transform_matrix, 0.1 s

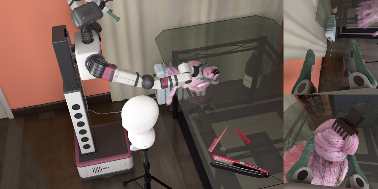R 754 -177 130, 83 22 -51, -3 -90 -43, 82. L 241 276 389, 61 23 -76, 31 -95 -5, 100. Camera 102 -1739 1480, 10 74 -67, 98 -19 -6
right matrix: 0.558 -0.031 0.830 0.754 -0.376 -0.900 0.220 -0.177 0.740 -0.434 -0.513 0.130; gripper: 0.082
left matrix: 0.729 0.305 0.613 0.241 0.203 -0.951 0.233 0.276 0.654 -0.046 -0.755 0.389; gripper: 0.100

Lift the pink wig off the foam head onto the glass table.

right matrix: 0.556 -0.028 0.831 0.754 -0.373 -0.902 0.219 -0.178 0.743 -0.431 -0.512 0.128; gripper: 0.073
left matrix: 0.729 0.305 0.612 0.242 0.202 -0.951 0.233 0.276 0.653 -0.046 -0.756 0.389
